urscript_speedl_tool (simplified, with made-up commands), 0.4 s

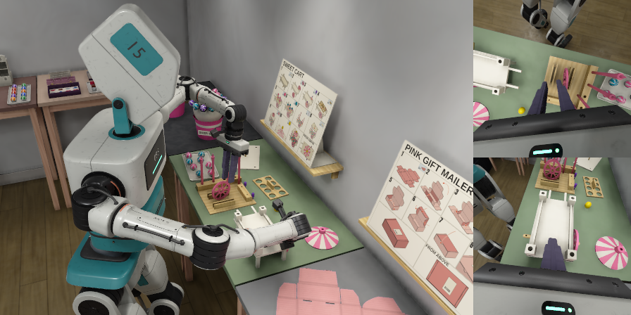R 116 975 1077, -23 76 60, 93 0 36, 0. L -24 920 1371, -11 99 -10, -69 0 72, 24. Base. Camera 1054, 0 52 85, 100 -1 0

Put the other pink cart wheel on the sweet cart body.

right: speedl(in_tool([0.000, 0.000, 0.000, 0.00, 0.00, 0.00]), a=5)
right: rq_move(254)
left: speedl(in_tool([-0.015, 0.099, 0.035, -0.05, 0.05, 0.40]), a=5)
left: rq_move(207)
set_base([0.000, 0.000, 0.000])
